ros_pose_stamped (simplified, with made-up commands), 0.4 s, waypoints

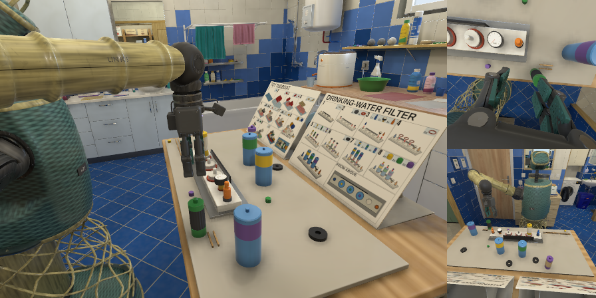R 623 -268 178, 1 1 -100, 2 -100 -1, 56. Base. Camera 671 -818 431, 4 93 -37, 100 -7 -5
pose: {position: {x: 0.6232, y: -0.2681, z: 0.1780}, orientation: {x: -1.000, y: -0.010, z: -0.003, w: 0.006}}
gripper: {position: 0.0560}
base: {forward: 0.0000, left: 0.0000, turn_left: 0.000}

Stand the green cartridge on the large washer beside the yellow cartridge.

pose: {position: {x: 0.6205, y: -0.3222, z: 0.1394}, orientation: {x: -1.000, y: -0.010, z: -0.002, w: 0.002}}
